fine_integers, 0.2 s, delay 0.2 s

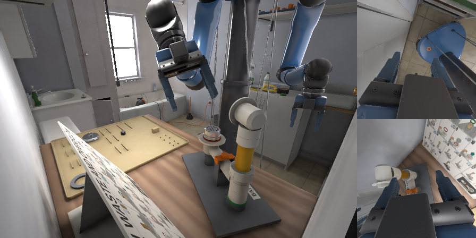R 564 -322 1164, 52 32 -79, 18 -95 -27, 82. L 308 155 970, 11 -3 -99, -64 -77 -5, 70. Base. Camera 925 -356 1268, -92 0 -39, 0 100 -1
56402,-32170,116363,-27059,-1454,-8117,8228,30801,15475,97047,-29347,10676,-1840,7000,0,0,0

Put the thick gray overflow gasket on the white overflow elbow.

56397,-32197,112908,-27061,-1449,-8117,8228,30808,15461,93629,-29345,10676,-1840,7000,-7,-2,1
